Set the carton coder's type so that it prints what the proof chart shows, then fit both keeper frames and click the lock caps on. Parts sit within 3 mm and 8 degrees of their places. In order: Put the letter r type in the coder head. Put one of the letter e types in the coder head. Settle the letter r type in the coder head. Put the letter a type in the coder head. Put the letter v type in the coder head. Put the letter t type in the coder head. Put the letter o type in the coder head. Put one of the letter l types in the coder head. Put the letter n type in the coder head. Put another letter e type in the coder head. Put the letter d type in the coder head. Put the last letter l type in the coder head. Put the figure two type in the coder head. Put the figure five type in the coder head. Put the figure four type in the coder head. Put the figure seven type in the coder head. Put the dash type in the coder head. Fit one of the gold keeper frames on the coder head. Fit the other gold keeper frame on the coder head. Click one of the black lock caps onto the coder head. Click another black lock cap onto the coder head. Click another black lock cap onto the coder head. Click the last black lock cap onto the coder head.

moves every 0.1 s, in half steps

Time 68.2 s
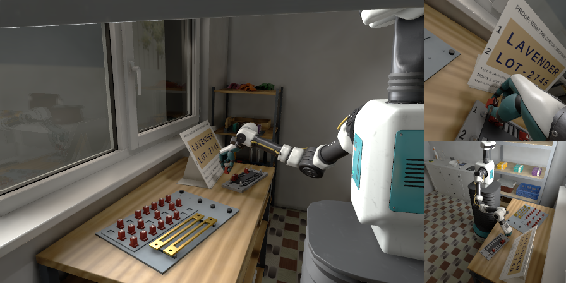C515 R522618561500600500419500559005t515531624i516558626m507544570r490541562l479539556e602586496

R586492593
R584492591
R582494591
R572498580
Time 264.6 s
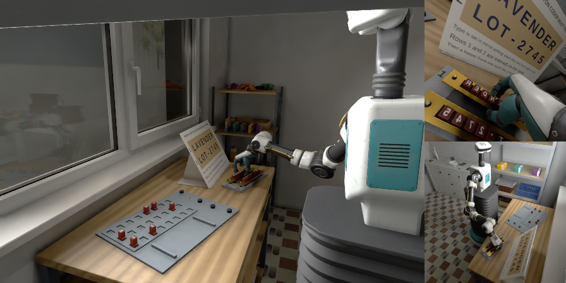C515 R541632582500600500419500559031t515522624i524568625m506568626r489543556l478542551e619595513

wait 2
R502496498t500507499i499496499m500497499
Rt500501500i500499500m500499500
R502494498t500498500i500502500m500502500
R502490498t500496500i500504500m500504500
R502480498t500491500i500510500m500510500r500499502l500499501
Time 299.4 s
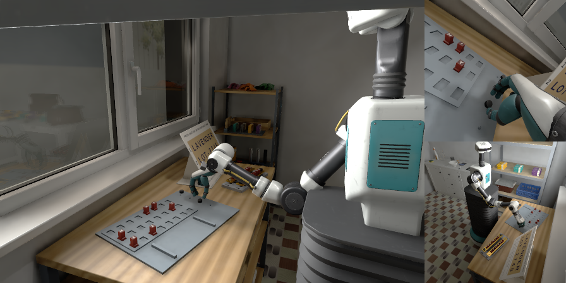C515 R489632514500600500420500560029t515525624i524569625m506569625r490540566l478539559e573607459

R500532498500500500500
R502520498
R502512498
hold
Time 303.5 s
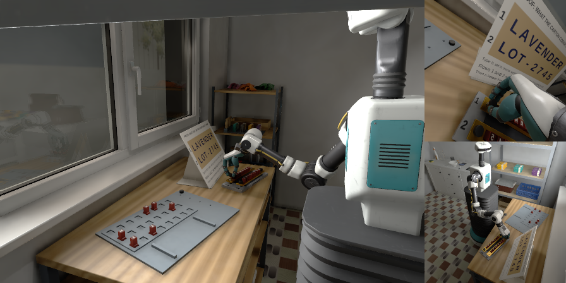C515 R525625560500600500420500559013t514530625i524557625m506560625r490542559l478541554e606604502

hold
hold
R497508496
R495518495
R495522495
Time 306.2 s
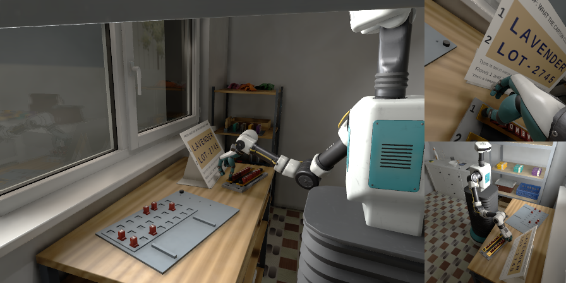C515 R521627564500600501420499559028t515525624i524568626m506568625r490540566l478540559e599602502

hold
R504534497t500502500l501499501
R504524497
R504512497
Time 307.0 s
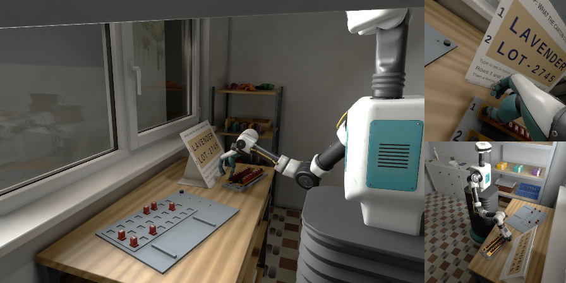C515 R522626563501600500420501559026t515527625i524568626m506568625r490540566l479539560e601602502

R525490476t500499500
R523500478
R514510488
R505516493
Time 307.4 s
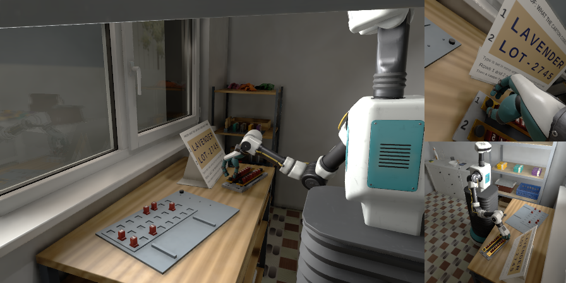C515 R526627560500600500420500559027t515526625i524568626m506568625r490540566l479539560e606604502

R502518498
R502516498
R502508498
hold
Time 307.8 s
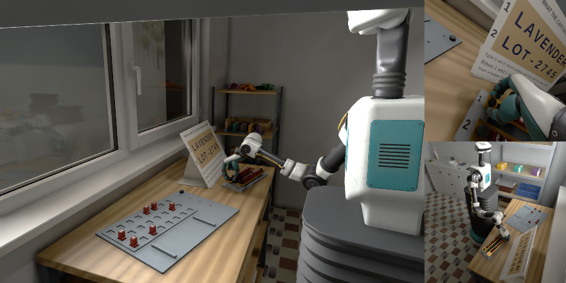C515 R526630560500600500420500559027t515526625i524568626m506568625r490540566l479539560e607605501

hold
Rt500506500i500495500m501495500
hold
Rt500506500i500494500m500495500
Rt500506500i500494500m500500499
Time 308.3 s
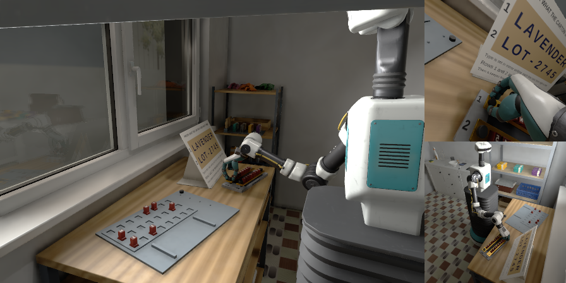C515 R525630560500600500420500559019t515530625i524562626m507566626r490540566l479539560e607605501

Rt500501499i500494500
Ri500494500
Rt500506498i500498499m500497499
Rt501511498i499496498m500495499r500500498l500500498
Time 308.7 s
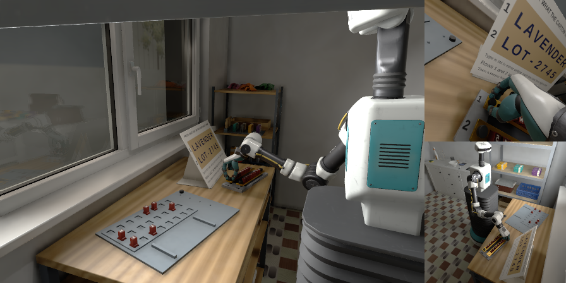C515 R525630560500600500420500559016t515531624i524560626m507565625r490540566l479539560e607605501

Rr500500497
Rl501500497
Rt500508498r500500497
Rr500500497l501501497
R500494498
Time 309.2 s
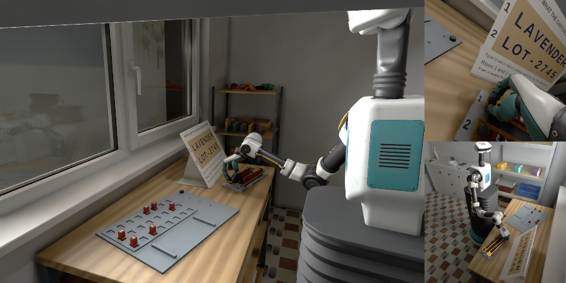C515 R526630560500600500420500559013t515533625i524560626m507563624r490540562l479539556e607605501

R500492498r500500497l500500498
R500490498r500501497l500500498
hold
hold
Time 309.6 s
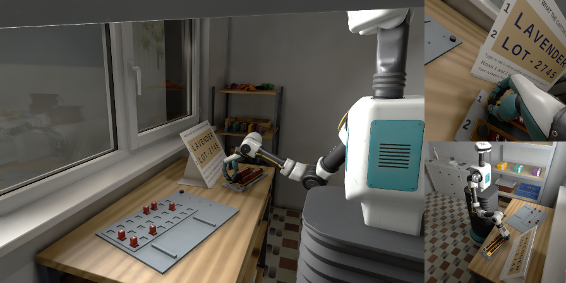C515 R526629560500600500420500559014t515533625i524560626m507563625r490541559l479540553e607605501

Rr500501499l500501499
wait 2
R500492500t501504499i499498499
Rt500501500i500501500m500501500l500499500
R500490500t500498500i500502500m500502500r500499500
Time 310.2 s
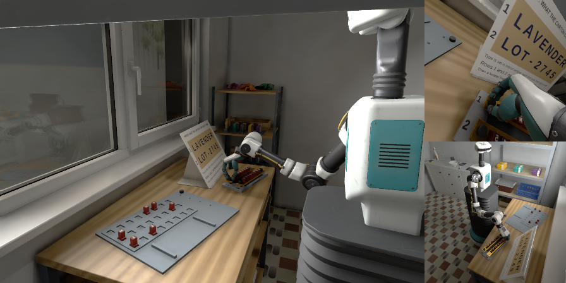C515 R525629560500600500420500559016t515531625i524561626m507563624r490542558l478540553e607605501

R502490498t500496500i500504500m500505500
R501482496t500492499i500508500m500507500r500500502l500500502
R497472490m500504501r500499504l501499504
R484464472t500496500l501500503
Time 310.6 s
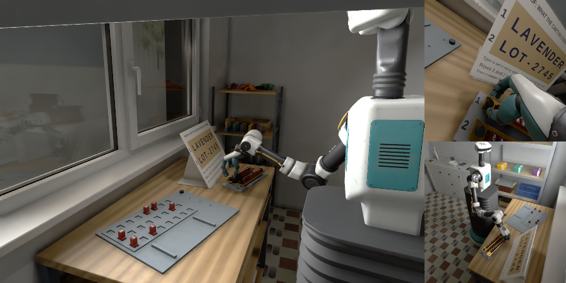C515 R525625559500600500420500560030t515524624i524568626m507569625r490540561l478539555e606604501

R466466448r500500502
R448476423t500501500r500500502l500500502
R434486407r500500502l500499503
R425496402
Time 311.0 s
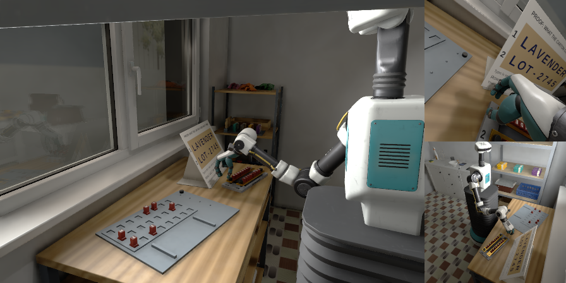C515 R515622546500600500420500560029t515525625i524569626m507569625r490540563l478539558e596607492

R414496407r500500502
R402498427r500500502l500500501
R391496447
R383498473r500500502
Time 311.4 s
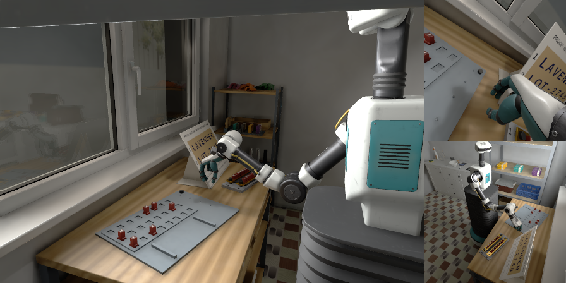C515 R496622533500600500420500560029t515525625i524569626m507569625r490540565l478539559e578606478

R379496491
R382498507
R389498514
R409504515
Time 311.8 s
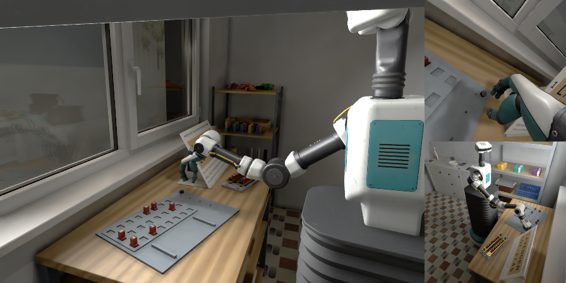C515 R474622535501600500419501559029t515525625i524569626m507569625r490540566l478539559e561592477

R433508512
R465516507
R486518502
R500518500
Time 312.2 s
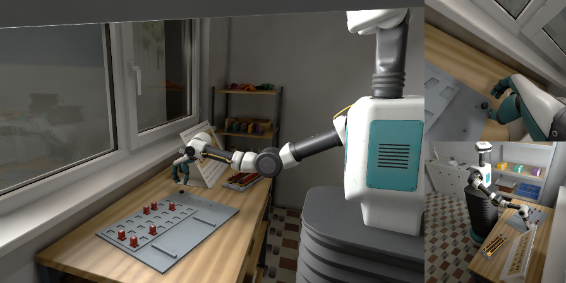C515 R467626536501600500420501559029t515525625i524569626m507569625r490540566l478539559e554582479

R502512500
hold
hold
R502496498
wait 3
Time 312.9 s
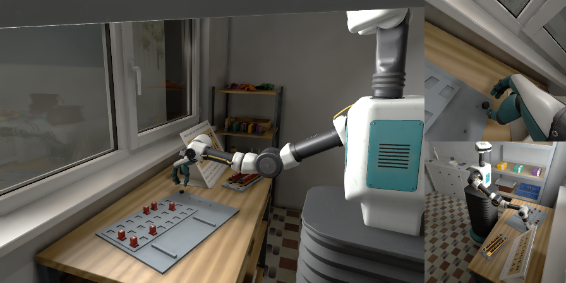C515 R467627536500600500420500559029t515525625i524569626m507569625r490540566l478539559e554583479

R502518498
R503536495
R503544495
R502532498
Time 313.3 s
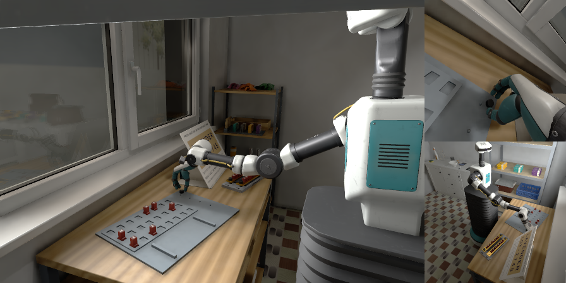C515 R468634536500600500420500559029t515525625i524569626m507569625r490540566l478539559e555583479

R500520498
R502510498
hold
hold
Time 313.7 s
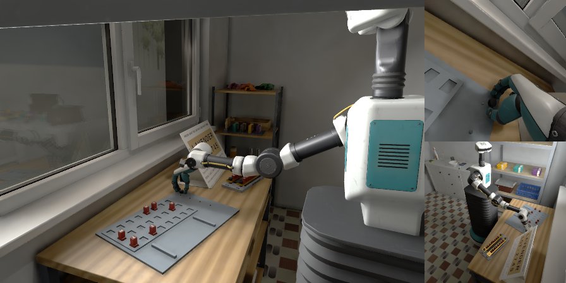C515 R468636536500600500420500559029t515525625i524569626m507569625r490540566l478539559e555583479

hold
R502498498
Rt500506500i500494500m500495500
hold
Ri500494500m500495500
Rt500505500i500493500m500494500
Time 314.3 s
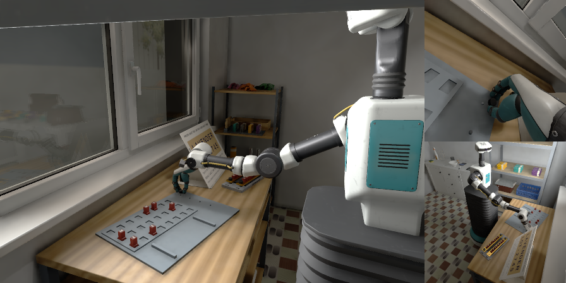C515 R467636536500600500420500559019t515530625i524564626m507564625r490540566l478539559e555583479

Rt500505500i500493500m500495500
Rt500505500i500493500m500494500
Rt500500499i500494499m500500499
Rt500506498i499496498m500497498r500500499
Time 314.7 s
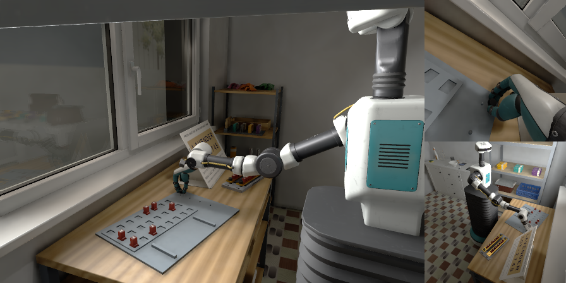C515 R467636536500600500420500559014t515530625i525559626m507561626r490540566l478539559e555583479

Rt500509497m499497498r500500497l501501498
Rt501509498
R501494496t501507498r500500497l501501497
R502484498t501507498r500500497
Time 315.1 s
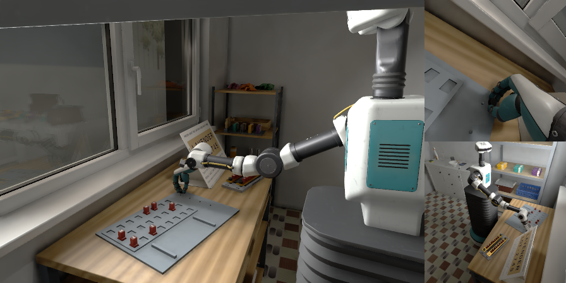C515 R468636536500600500420500559013t515532624i524559626m506561625r490540563l479540557e555583479

R502470498i499496499l500500498
R504444497500502500500r500500497l500500498
R512426496r500501498
R536426495500506500500
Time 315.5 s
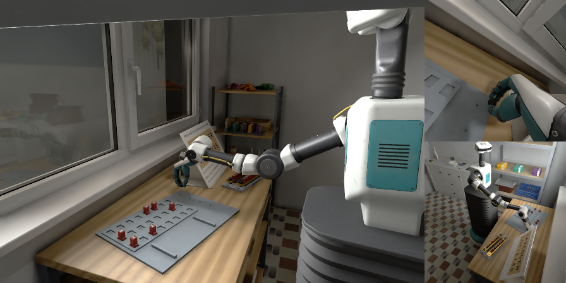C515 R469627536500600500420500560013t515532624i524559626m506561625r491540560l479540554e555584479

R564440493500508500500r499501499l500501499
R591456497500512500500
R600462506500512500500
R603470525
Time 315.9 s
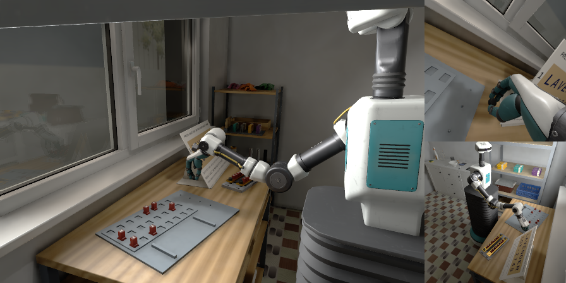C515 R485619536499600500425500566013t515532624i524559626m506561625r490541559l478541554e564595477

R598480548500504498500
R593488567
R590496578
R587498580500498500500
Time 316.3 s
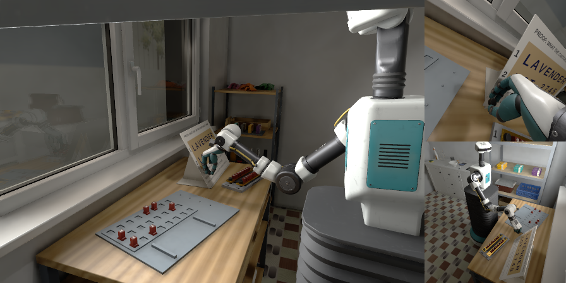C515 R500617547500600500425500567013t515532624i524559626m506561625r490541559l478541554e576601487

R587500580500496500500
R585500581500496500500
R585498581500496500500
R585498581500496500500
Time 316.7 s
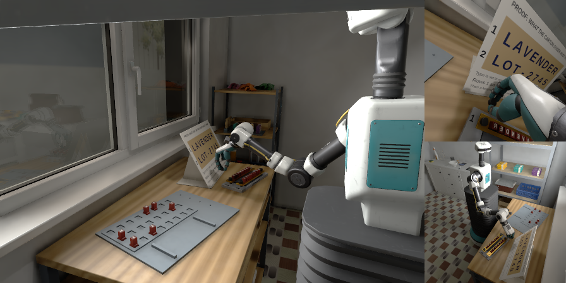C515 R518618564500600500423500564013t515532624i524559626m506561625r490541559l478541554e592600501

R585498581500496500500
R585498581
R584500579500498500500
R587500580502496500500
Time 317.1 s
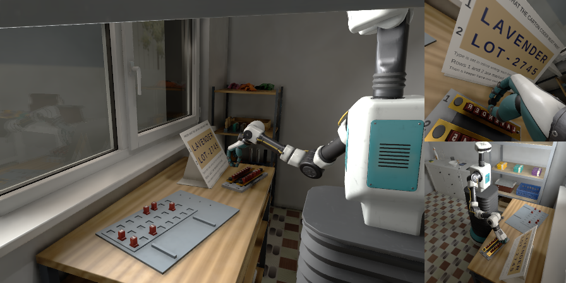C515 R533619579500600499422501563013t515532624i524559626m506561625r490541559l478541554e608595512

R585500581
R585498581500496502500
R584500579
R577502572500498500500
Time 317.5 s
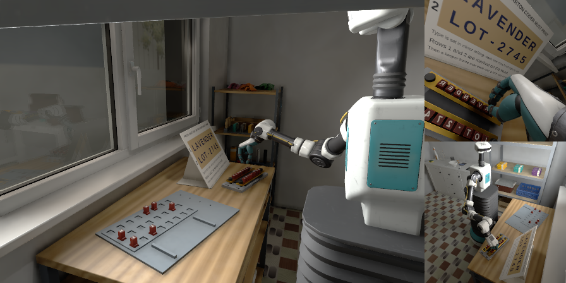C515 R547619593500600499421500561013t515532624i524559626m506561625r490541559l478541554e620586521

R566508561502498500500
R547514542
R530520524
R516518510
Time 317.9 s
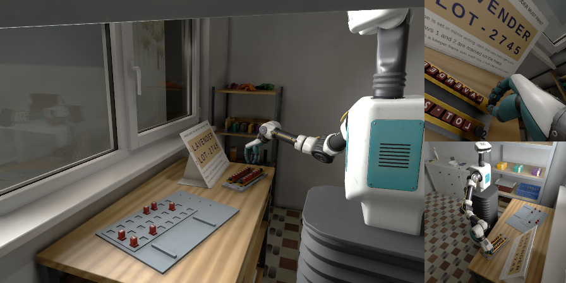C515 R557623603500600500420500560013t515532624i524559626m506561625r490541559l478541554e623581523

R507514503
R502506500
hold
hold
hold
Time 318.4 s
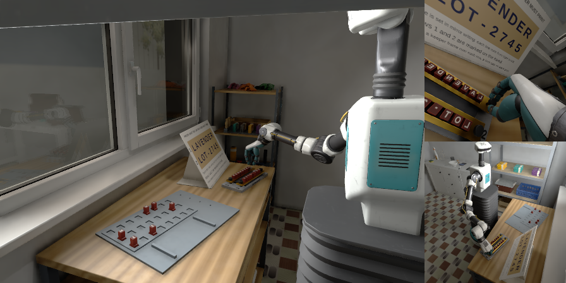C515 R558625603500600500420500560013t515532624i524559626m506561625r490541559l478541554e622582523

R501506496
R503514495500498500500
R503520495
R501514496
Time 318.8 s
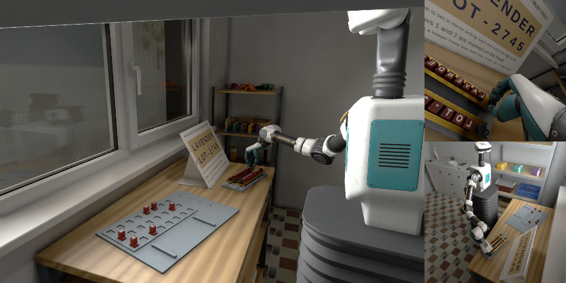C515 R558628603500600500420500559013t515532624i524559626m506561625r490541559l478541554e622583522

R499510496
R501504496
R501502496t499506499r500501499
hold
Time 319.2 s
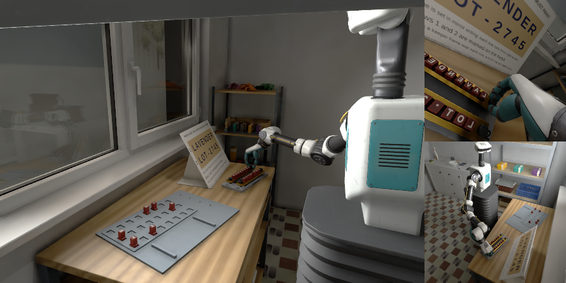C515 R558630603500600500420500559013t514532624i524559626m506561625r490541559l478541554e621584522

hold
R502496498t500503499i500498499m500498499
R502494498t501500500i500501500m500499500r500499500
R502492498t501498500i500502500m500502500
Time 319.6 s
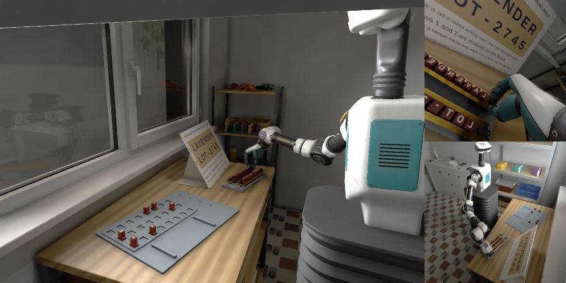C515 R558630603500600500420500559014t514531625i524560626m506561626r490541559l478541554e621583522

R501488496t501496500i500504500m500505500
R500480498t500493500i500509500m500507500r500500502l500500501
R496474503t500495500i500507500r500500504l500499504
R489472510t500498500
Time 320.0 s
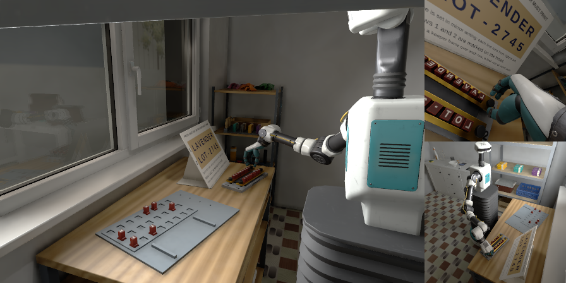C515 R557627604500600500420500559028t515525625i524568626m506568626r490541562l478540556e621583523

R482480515r500499504l501499504
R478488515r500499503
R480496513i500499500r500500502
R489504508r500500502l500500501
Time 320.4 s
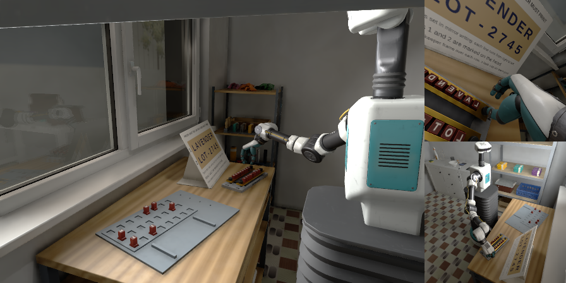C515 R553626607500600500420500559027t515526625i524568626m506568626r490540565l479539559e613581523

R496512501
R502518498
R501524496
R501530496
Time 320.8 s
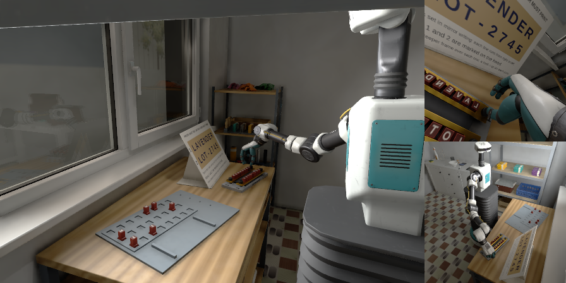C515 R553627608500600501420499560027t515526624i524568626m506568626r490540566l478539559e610580523

R501536494
R501536496
hold
R499522496
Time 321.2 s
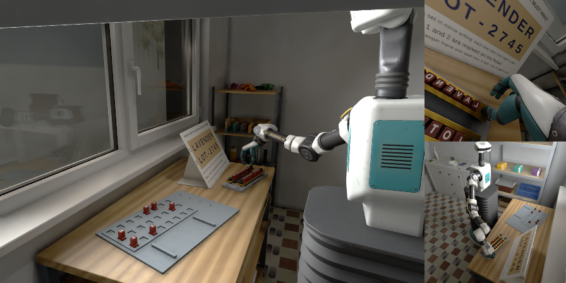C515 R553627608500600500420500560027t516526624i524568626m506568626r490540566l478539559e608580523

R499512494
R501498494t498499501
R505488491
R512484486
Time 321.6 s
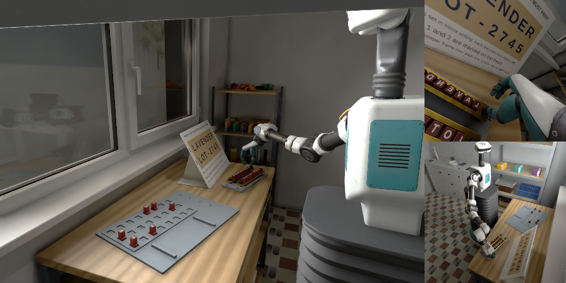C515 R554627607501600499420501560027t514526625i524568626m506568626r490540566l478539559e610581523

R521482479
R525488476t501500500
R523500476
R514510484
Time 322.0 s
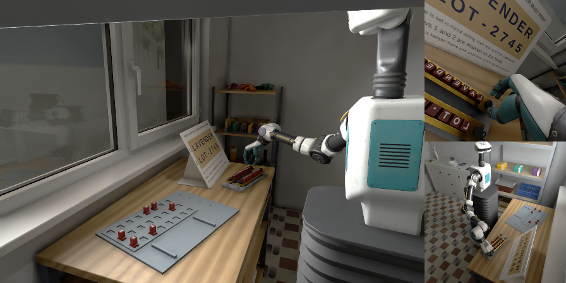C515 R558626604500600500420500559027t515526625i524568626m506568626r490540566l478539559e620582523

R507516491
R501516496
R500514498
R500506498
